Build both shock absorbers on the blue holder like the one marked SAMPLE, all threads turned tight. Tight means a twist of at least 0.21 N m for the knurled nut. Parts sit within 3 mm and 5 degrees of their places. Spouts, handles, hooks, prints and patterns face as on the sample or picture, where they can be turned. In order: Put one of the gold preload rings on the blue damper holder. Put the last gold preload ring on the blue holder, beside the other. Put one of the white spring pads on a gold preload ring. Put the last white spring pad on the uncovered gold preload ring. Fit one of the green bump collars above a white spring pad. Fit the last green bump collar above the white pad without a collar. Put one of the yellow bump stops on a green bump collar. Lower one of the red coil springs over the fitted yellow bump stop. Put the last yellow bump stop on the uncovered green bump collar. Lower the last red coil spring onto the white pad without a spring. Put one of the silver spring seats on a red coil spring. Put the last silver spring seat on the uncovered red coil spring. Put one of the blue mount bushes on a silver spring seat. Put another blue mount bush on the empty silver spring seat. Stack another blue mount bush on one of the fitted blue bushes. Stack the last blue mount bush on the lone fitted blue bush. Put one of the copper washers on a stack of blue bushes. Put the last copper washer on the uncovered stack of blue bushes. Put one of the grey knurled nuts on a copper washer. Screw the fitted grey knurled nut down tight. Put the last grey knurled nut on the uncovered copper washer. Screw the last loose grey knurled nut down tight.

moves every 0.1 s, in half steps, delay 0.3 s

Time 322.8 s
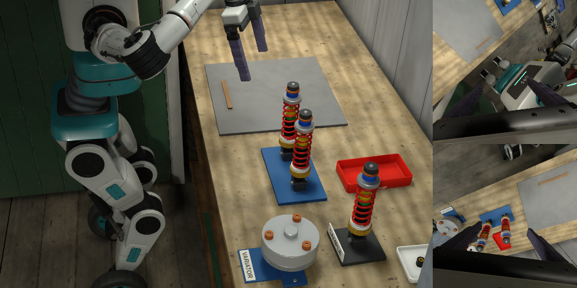C538 R524702591525597496536495593128e462665541 L470664697478591464463458417128e441637771

hold
hold
hold
hold
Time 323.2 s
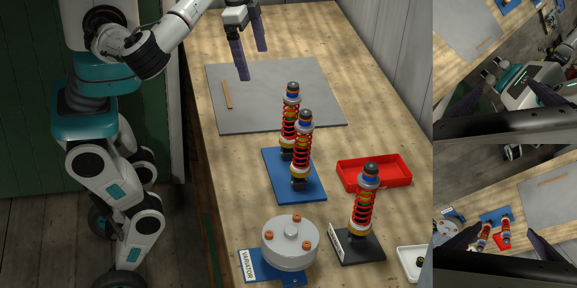C538 R524702591524597496536495593128e462665541 L470664697478591464463458417128e441637771

hold
hold
hold
hold
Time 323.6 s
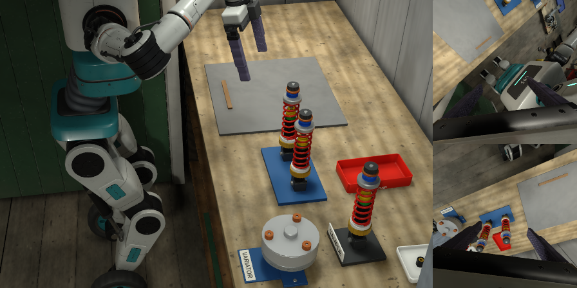C538 R524702591524597496536495593128e462665541 L470664697478591464463458417128e441637771

done
